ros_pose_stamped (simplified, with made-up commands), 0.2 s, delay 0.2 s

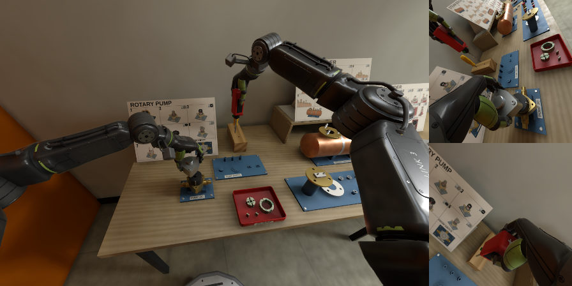R 674 -193 302, 1 0 -100, 98 17 1, 36, tips 15 21 124, 22 71 126, 4 72 125, -13 65 122, -28 86 110. L 476 29 152, 0 0 -100, -50 87 0, 59, tips 15 -11 125, 26 -86 126, 5 -84 125, -10 -43 56, -22 -42 51. Base. Head -8 40. Camera 109 -13 557, 75 -10 -65, -14 -99 0
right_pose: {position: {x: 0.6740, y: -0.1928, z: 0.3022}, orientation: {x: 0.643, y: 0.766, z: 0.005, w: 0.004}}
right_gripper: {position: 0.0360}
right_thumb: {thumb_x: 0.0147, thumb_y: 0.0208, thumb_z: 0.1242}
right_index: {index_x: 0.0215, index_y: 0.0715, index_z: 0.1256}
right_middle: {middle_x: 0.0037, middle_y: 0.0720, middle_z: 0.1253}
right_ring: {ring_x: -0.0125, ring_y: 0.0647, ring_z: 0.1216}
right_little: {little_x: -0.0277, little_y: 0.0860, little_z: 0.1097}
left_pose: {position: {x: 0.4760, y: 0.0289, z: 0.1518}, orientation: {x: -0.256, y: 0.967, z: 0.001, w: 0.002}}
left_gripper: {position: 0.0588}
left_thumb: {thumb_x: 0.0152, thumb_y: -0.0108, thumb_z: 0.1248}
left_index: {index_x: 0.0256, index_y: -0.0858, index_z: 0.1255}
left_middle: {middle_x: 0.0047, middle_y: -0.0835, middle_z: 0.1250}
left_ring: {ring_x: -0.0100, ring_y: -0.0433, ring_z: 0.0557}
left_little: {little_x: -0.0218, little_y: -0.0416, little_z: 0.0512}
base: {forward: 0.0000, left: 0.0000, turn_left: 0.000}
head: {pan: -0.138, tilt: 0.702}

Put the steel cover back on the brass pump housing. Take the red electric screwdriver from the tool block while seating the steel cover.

right_pose: {position: {x: 0.6086, y: -0.1313, z: 0.3176}, orientation: {x: 0.517, y: 0.856, z: 0.011, w: 0.005}}
right_gripper: {position: 0.0213}
right_thumb: {thumb_x: 0.0179, thumb_y: 0.0543, thumb_z: 0.1127}
right_index: {index_x: 0.0204, index_y: 0.0511, index_z: 0.1195}
right_middle: {middle_x: 0.0041, middle_y: 0.0608, middle_z: 0.1217}
right_ring: {ring_x: -0.0126, ring_y: 0.0646, ring_z: 0.1216}
left_pose: {position: {x: 0.4597, y: 0.0120, z: 0.1328}, orientation: {x: -0.256, y: 0.967, z: 0.001, w: -0.001}}
left_gripper: {position: 0.0440}
left_thumb: {thumb_x: 0.0173, thumb_y: -0.0462, thumb_z: 0.1168}
left_index: {index_x: 0.0220, index_y: -0.0657, index_z: 0.1234}
left_middle: {middle_x: 0.0055, middle_y: -0.0659, middle_z: 0.1209}
left_ring: {ring_x: -0.0102, ring_y: -0.0436, ring_z: 0.0554}
left_little: {little_x: -0.0213, little_y: -0.0411, little_z: 0.0516}
base: {forward: -0.0001, left: -0.0001, turn_left: 0.000}
